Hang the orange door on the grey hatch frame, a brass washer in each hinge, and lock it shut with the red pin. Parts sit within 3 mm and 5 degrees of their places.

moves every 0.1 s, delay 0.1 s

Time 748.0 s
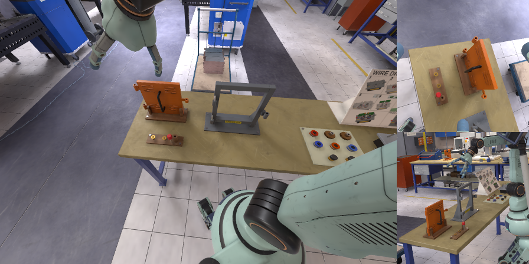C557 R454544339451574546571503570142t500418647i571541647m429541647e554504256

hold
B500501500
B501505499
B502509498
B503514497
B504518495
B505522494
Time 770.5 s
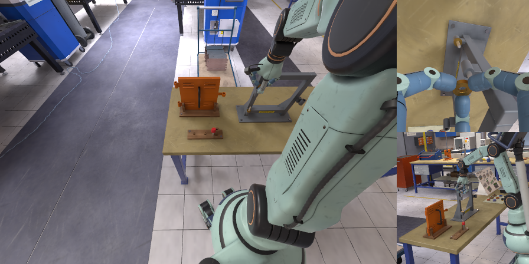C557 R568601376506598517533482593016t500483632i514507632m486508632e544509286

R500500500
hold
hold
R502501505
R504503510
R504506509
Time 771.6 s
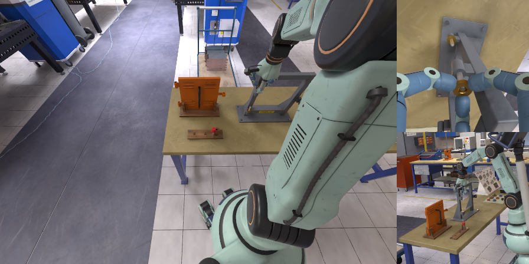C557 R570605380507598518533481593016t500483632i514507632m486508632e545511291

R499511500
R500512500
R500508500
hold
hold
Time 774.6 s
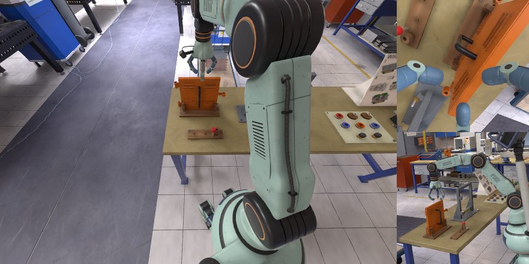C557 R502597394500600496501504600048t500468633i528516632m473516632e526527313

R497510514
R500505506
hold
R501500500
hold
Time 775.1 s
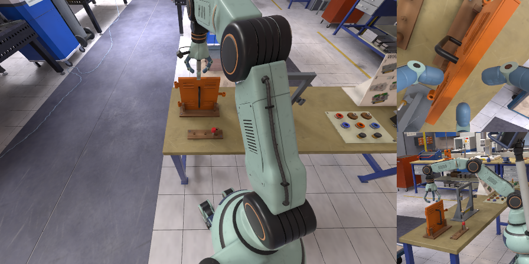C557 R499601400500600495500505600048t500468633i528516632m473516632e524534320

hold
hold
R500505501t500512500i490494500m510494500
R499511502499499500500
R499515502t500506500i491495500m509494500
R500516501t500503500
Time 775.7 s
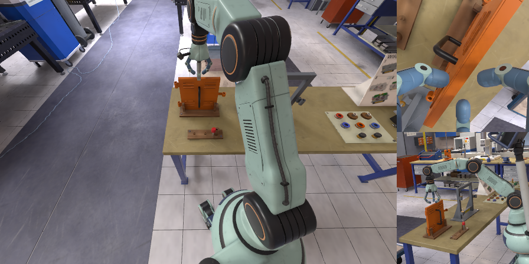C557 R499603401500600495500505600032t500477633i521512633m479512633e524534321

R500515498t500500499i498499499m502499499
R500513496t500506496i491495494m509495494
R500509494t500513492i483490487m516491487
R500505493t500513493i483490488m516490488
R500502495t500508497i491495495m509495495
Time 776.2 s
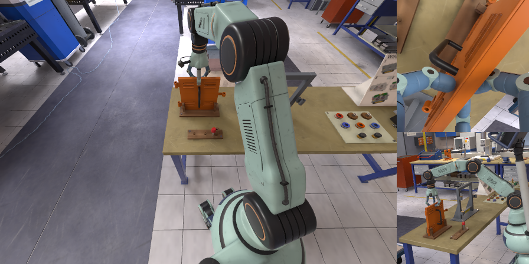C557 R499611399500600494499506600009t500484629i509505627m491505627e524534320

Rt500503501i497499501m503499501
Rt500501502i499499502m501499502
Rt500499502i501500502m499500502
Rt500501501i498498500m501499501
Rt500506497i492495494m507495495
Rt500511493i486491488m513492489
Rt500511493m513492489
Rt500512493i485491488m515491488
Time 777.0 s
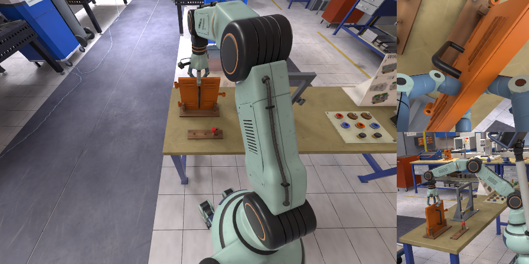C557 R499611398500600494499506600001t500489629i506504629m494504628e524533320

R500499500
R500497500t500512492i485490487m515490487
R500494500t500513491i484490485
R500490500t500514491m516490486
R500484499m516490485
R501480500t500514490i483490485
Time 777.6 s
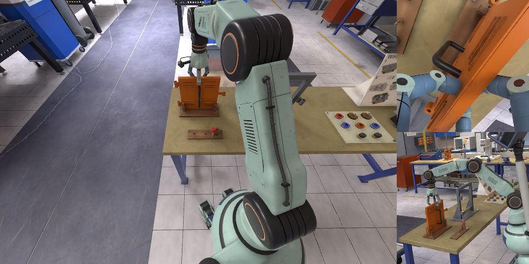C557 R499609398500600494499506600001t500490631i506504630m494504630e524533319

R501477500i483489484
R502474499
R504472497500501500500
R507473495
R512478492500502500500
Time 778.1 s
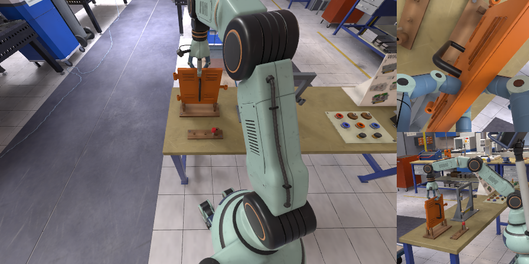C557 R500597398500600494500506600000t500490631i506504630m494504630e525531318

R517482489500503500500
R523487485500504500500
R528491481500505500500
R534494478500506499500
R538496476500507499500
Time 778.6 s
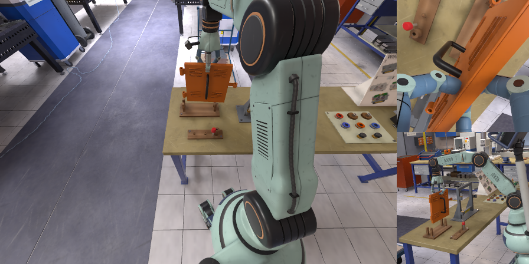C557 R510589391499600495506505600000t500490631i506504630m494504630e530522309

R541498474500508500500
R543499473499508500500
R544500474499508500500
R545500475500508499500
R546499476500508499500
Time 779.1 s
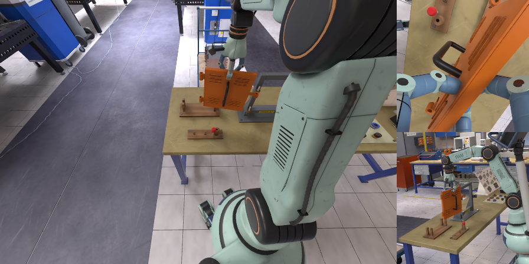C557 R533589376498600495521505598000t500490631i506504630m494504630e538512294

R547499477499509499500
R547500479499509500500
R547500481500508500500
R548500482500509499500
R549500484499509499500
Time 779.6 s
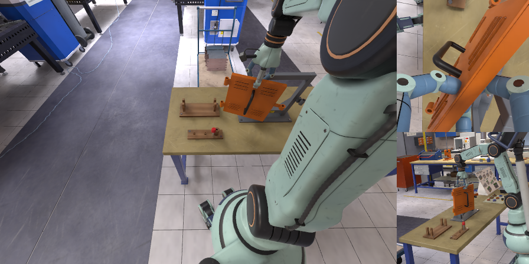C557 R559589364497600495536505593000t500490631i506504630m494504630e543508283

R547500488499508499500
R546500492500508499500
R541500497500508499500
R537500501500507499500
R529500505500505499500
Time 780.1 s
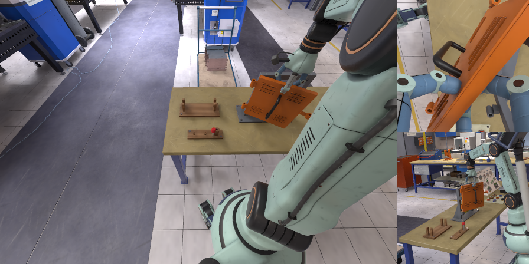C557 R584590358497600496551505586000t500490631i506504630m494504630e548508284

R522500507500503500500
R515499507500502500500
R510499507
R505499506
R502498504
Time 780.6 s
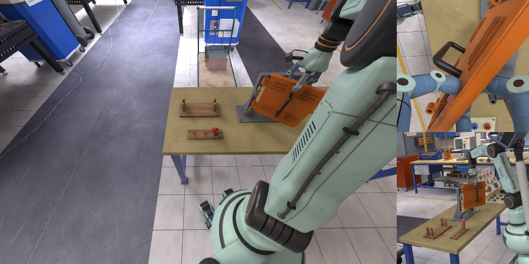C557 R595590361496600496556505583000t500490631i506504630m494504630e553511290

hold
hold
hold
R499499501
R499500501499501500500
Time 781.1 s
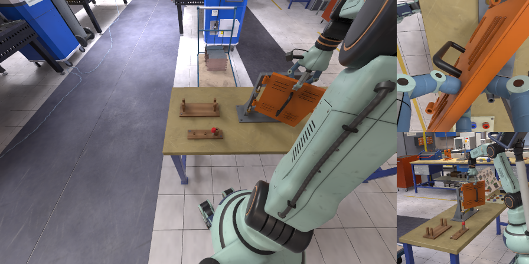C557 R596590362497600496556505583000t500490631i506504630m494504630e554511291

R499500501
R499501502499500501500
R499502502498500501500
R498502502498500501500
R498502503498500502500
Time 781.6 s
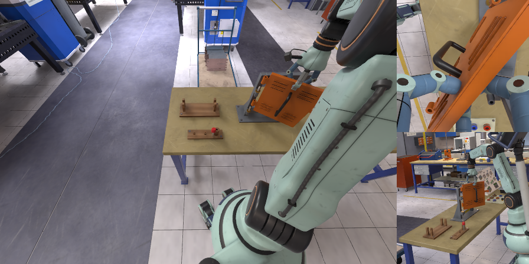C557 R595591363496600494557507582000t500490631i506504630m494504630e554512293

R498503503498500502500
R499502502498500501500
R499501501
hold
R500500500
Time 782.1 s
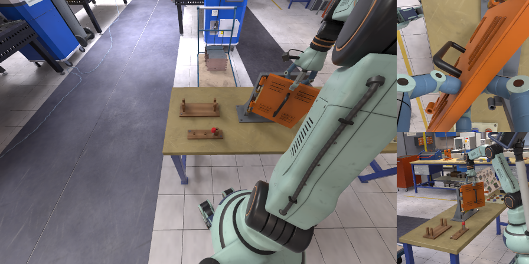C557 R594593364494599490556511582000t500490631i506504630m494504630e556514296

R500500500
hold
hold
R500499500
R500501501
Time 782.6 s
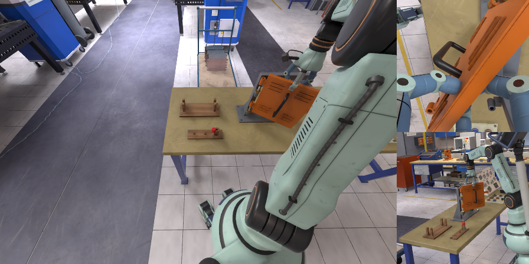C557 R594593364494599491556511582000t500490631i506504630m494504630e556514296

R501503502
R501503501
R500503500
R499504499
R499504499
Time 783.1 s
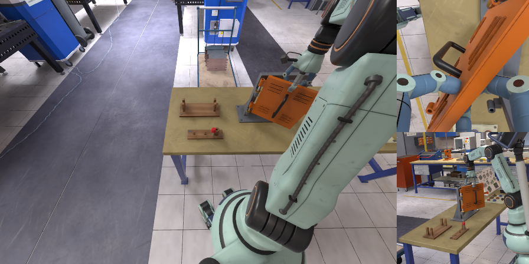C557 R594595365494599490557511582000t500490631i506504630m494504630e556514297

R500504499
R500506499
R500508499
R500509500
R500509500
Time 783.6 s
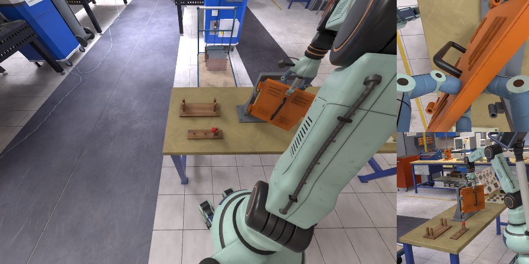C557 R594599364494599491557511582000t500490631i506504630m494504630e556514297

R500508500
R500505500
R499503500
hold
hold
R499505500t500511493i487491489m513491489
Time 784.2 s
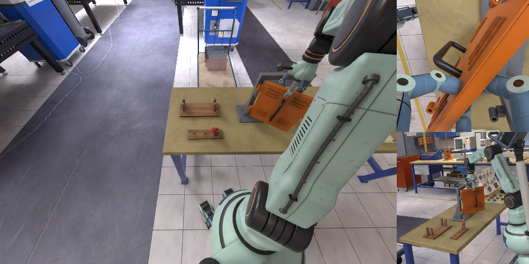C557 R594602364494599491556511582000t500490631i506504630m494504630e557515298

R499506500t500496505i502500504m498500504
Rt500477512i522511512m479511512
R500505502t500471513i531517514m470517514
R501501502t500475508i527515510m473515510
R502500502
Rt500496500
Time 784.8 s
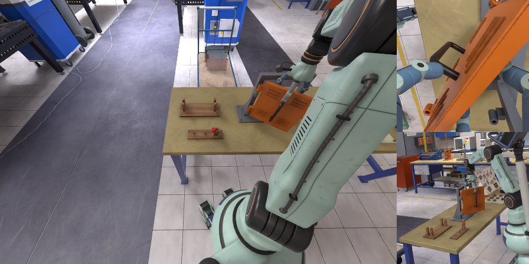C557 R594604365494599490556511582057t500462645i532518645m469518644e557515298

R501500502t500499499
R501500502t500499500
R501500502
R501500501
R501500501
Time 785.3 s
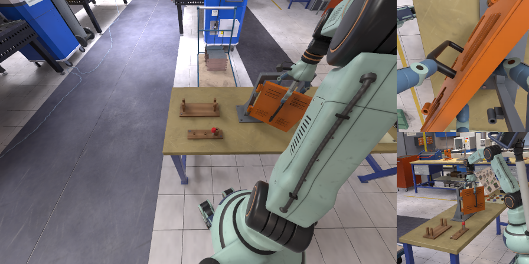C557 R595604366494599490556511582069t500457645i537521646m463521645e558516300

R501498502505500497500
R502496502511500493500
R501494500514499490500
R500492500516499489500
R500490501516500489500
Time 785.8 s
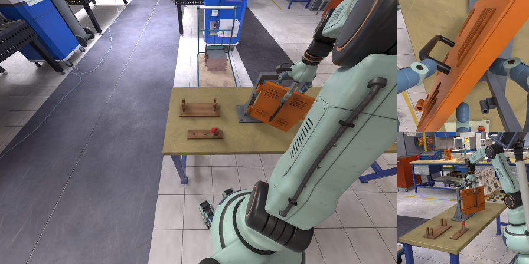C557 R596602367503600504556495583069t500457646i537521646m463521645e553512293

R501489501516500489500
R500488500516500490500
R499487498516500490500
R499487497516500489500
R499487498515500490500
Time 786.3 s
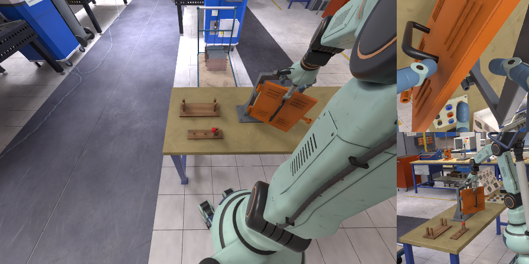C557 R597596368523592533551460576069t500457646i537521646m463521645e544506276

R500490502510498494500
R503493505504496498500
R505497509500494500500
R504498512499490500500
R504499514500486500500
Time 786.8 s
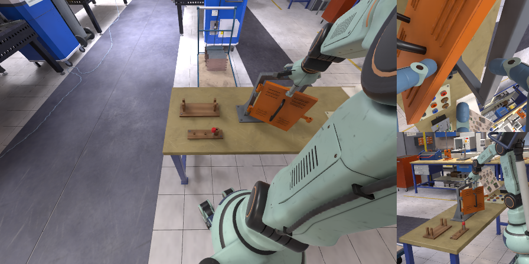C557 R598591370529583548543444571070t500457646i537521646m463521645e541505270

R504500516500484500500
R504500517500484500500
R503500517500484500500
R502499516501484499500
R501500514501485499500
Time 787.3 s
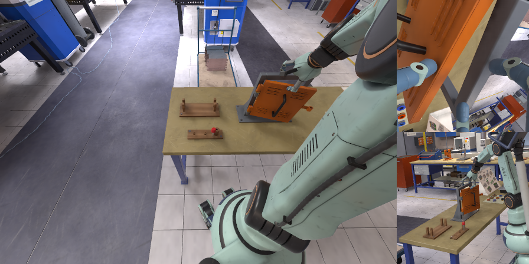C557 R599591379514583554521445581069t500457646i537521646m463521645e546506278

R500500511500488500500
R500500510500491500500
R499500507500493500500
R499500505500495500500
R499500504500496500500
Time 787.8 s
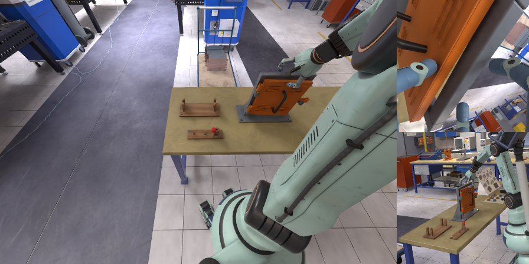C557 R599591385502583556504444583069t500457646i537521646m463521645e550508283

R500500503500497500500
R500500502
hold
hold
R500499493t500504495i495497493m505497493
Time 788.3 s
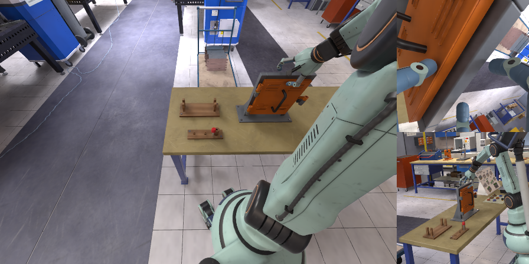C557 R599591386500583556500444583069t500457646i537521646m463521645e551509285

R500498485t500509492i490494487m511494487
R500497474t500511488i490495489
R497497466500499500500t500509495i497499500m503499500
R485503464498498498500t500508497i490495498m509495498
R473512466496498497500t500496501i499499498m501499498
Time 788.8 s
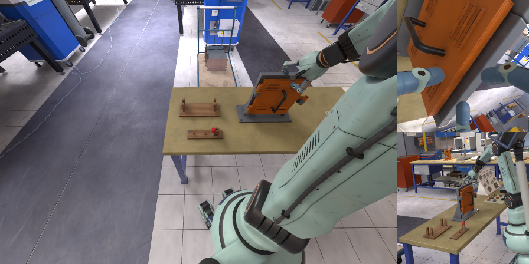C557 R598590376500583556499444583046t500469635i527516635m473516634e547506278

R462518475496497496500t500496497i501500496
R458521484495496496500t500500498i500500497m500500498
R456523488495496496500t500502498i502501500m498501500
R455524488495496496500
R455524488495496496500
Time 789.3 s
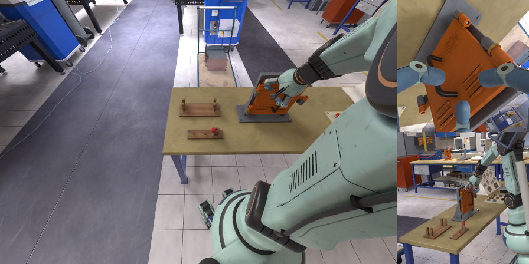C557 R578600363503587550490451586041t500470633i524514632m476514632e538504265

R455524488495496497500
R455523488495496497500
R455524488495496496500
R455524488495496496500
R455524488495496497500
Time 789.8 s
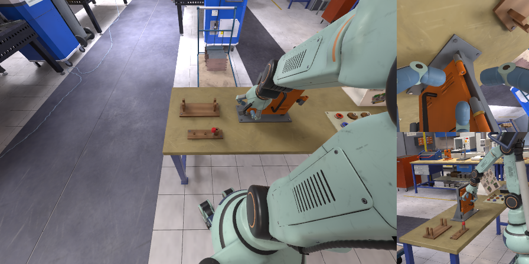C557 R554613356507590542480460589044t500470633i526515633m474515633e538504261

R455524488495496497500
R455524488495496497500
R455524488495496496500
R459524489496496497500
R467526494497497498500
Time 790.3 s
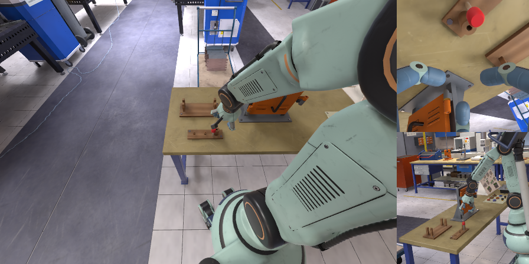C557 R529626349512593535470470591044t500470633i526515633m474515633e538505270

R477528498497498498500
R489523501
R498516503
R501508502
hold
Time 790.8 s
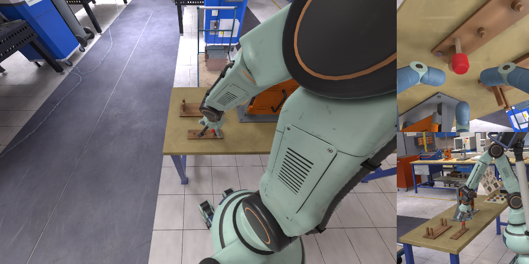C557 R519638348514594531466475591044t500470633i526515633m474515633e532509283

hold
R501505501
R501511502
R500515502
R500516501
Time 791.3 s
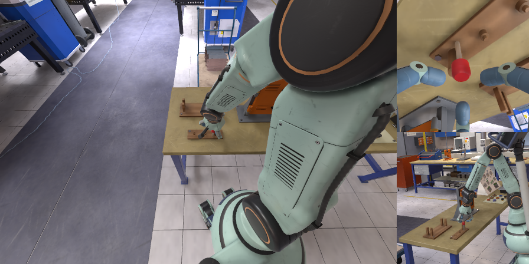C557 R519642349514594532466475591044t500470633i526515633m474515633e531510285

R500515500
R500512500
R500507499
R500502500
hold
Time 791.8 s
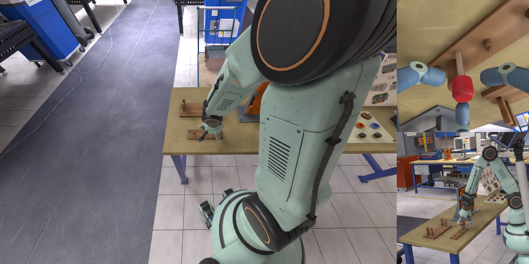C557 R519648349514594532466475591044t500470633i526515633m474515633e528513291

R500500500
Rt500506500i495497500m504498500
hold
Rt500505500i495497500m504498500
Rt500503500i495497500m504498500
Rt500503500i495497500m504498500
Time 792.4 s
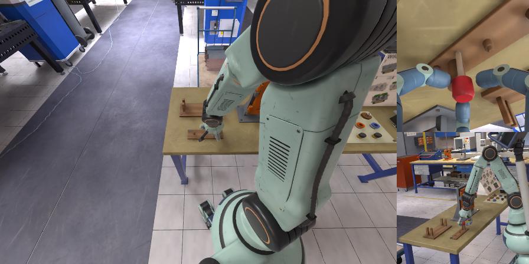C557 R519648349514594532466474591033t500476633i521512633m478513633e528513292

Rt500503500i495497500m504497500
Rt500503500i495497500m504497500
Rt500503500i495497500m504497500
Rt500499500i499500499m505498500
Rt500500499i498499498m502500499
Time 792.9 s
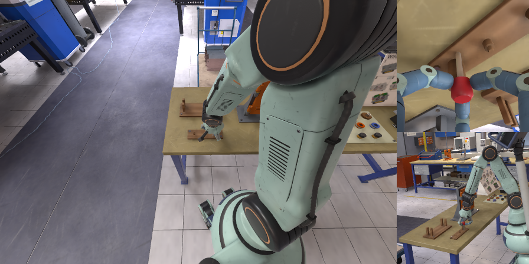C557 R519648349514594532466474591022t500479633i515509634m483509633e528513292

Rt500503498i494496496m504498497
Rt500506497i492495495m505497496
hold
Ri494496496
hold
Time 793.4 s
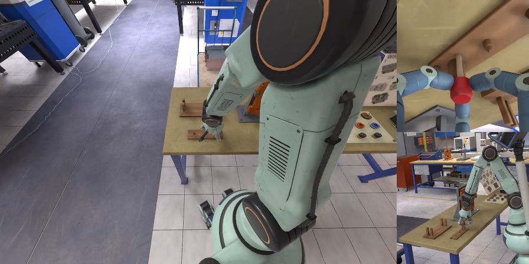C557 R519648349514594532466474591020t500480632i514508633m485508632e528513292

Rt500504498
hold
R500499500
R500493500
R500486500
R501475500
R503467500
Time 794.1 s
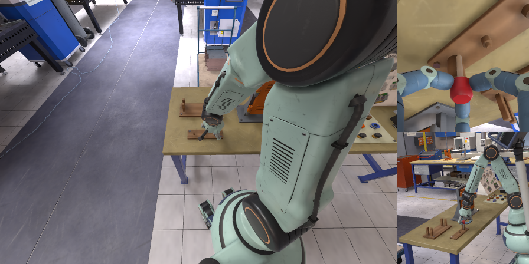C557 R519645349514594532466474591020t500480632i514508633m485508632e529511289

R512463501500499500500
R524464503500497500500
R537470506500495500500
R545477507500493500500
R549480507500493499500t500505497i493494495m506497497
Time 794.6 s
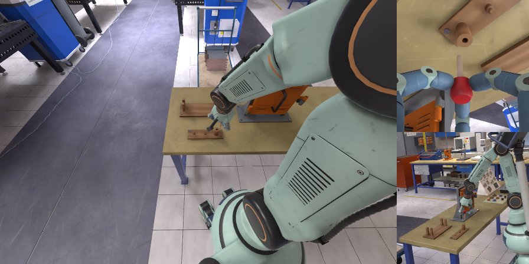C557 R529627351511594532463474589020t500480632i514508633m485508632e538505272

R551480507500493499500t500506496i492494494m506496496
R551480507500493499500m507496496
R552481507501493499500
R551482507501493499500m506496497
R552483506500493498500
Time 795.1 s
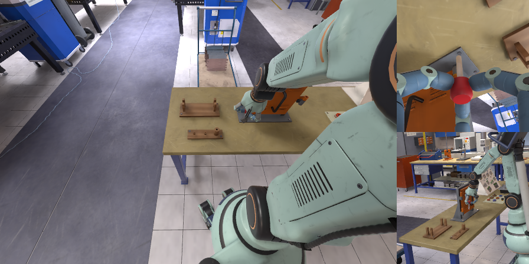C557 R556616354506594534451473583019t500480632i514508632m485508631e539504265

R552485507500493498500
R553486507500492499500
R553486507500492499500
R553487507500493499500t500505497i493494495m505497497
R553489507500493499500t500506497i492494495
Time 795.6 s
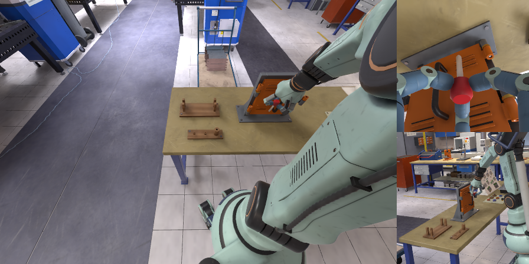C557 R584607358502594535440473575019t500480632i514508632m485508631e542505272

R552491507501493499500m506496496
R553491507501493499500
R553491507500493499500m506497497
R553492507500493499500
R553493508501493499500
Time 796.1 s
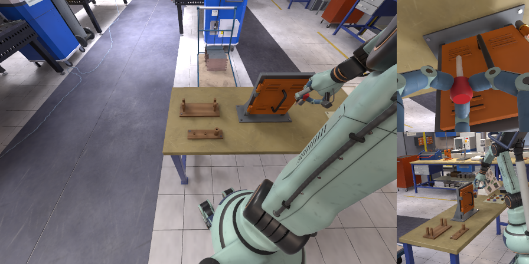C557 R614601361497593536430472566019t500480632i514508632m485508631e557509285

R550494513501493499500
R544496519500493499500
R523501526500495500500
R502504530
R492504526i493494495m504497498
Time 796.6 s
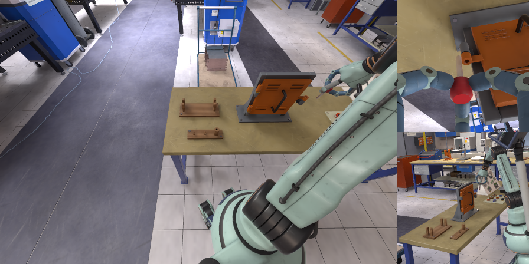C557 R637599370492593535422472556019t500480632i514508633m485508631e575519296

R493503518t500505497i495495496m502498499
R496502508
R499501502
R500500500501500500500
hold
